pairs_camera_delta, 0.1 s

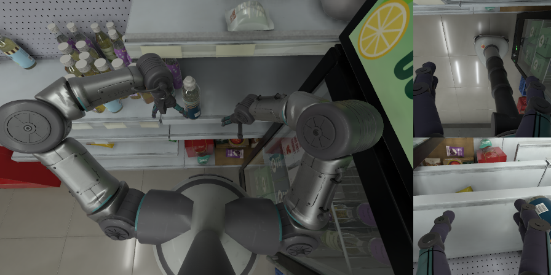R 97 -55 637, -10 11 99, -99 6 -10, 60, tips 0 -34 100, 8 37 100, -8 37 100. L -109 -69 531, 0 39 92, 100 7 -3, 83, tips 0 50 96, 8 -49 97, -8 -49 97. Camera 683, 0 -39 -92

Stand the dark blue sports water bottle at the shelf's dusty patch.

R: position x=-16 y=-12 z=+4 rotation rx=+7.3 ry=-3.5 rz=-3.0 grip=+23 thumb thumb_x=+0 thumb_y=-14 thumb_z=-4 index index_x=+0 index_y=+11 index_z=-3 middle middle_x=+0 middle_y=+11 middle_z=-3 | L: position x=+0 y=+0 z=+0
